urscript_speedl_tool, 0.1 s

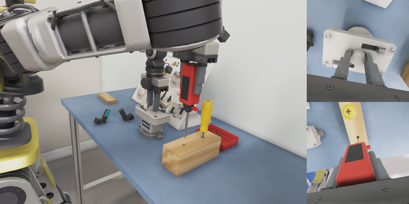R 108 155 548, 1 100 2, 60 0 -80, 42. L 15 297 751, 0 100 0, 60 0 -80, 27. Base. Camera 1256, 2 35 94, 100 -6 0

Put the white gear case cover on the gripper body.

speedl(in_tool([0.000, 0.000, 0.000, 0.00, 0.00, 0.00]), a=5) # right
rq_move(181) # right
speedl(in_tool([0.000, 0.000, 0.000, 0.00, 0.00, 0.00]), a=5) # left
rq_move(148) # left
set_base([0.000, 0.000, 0.00])
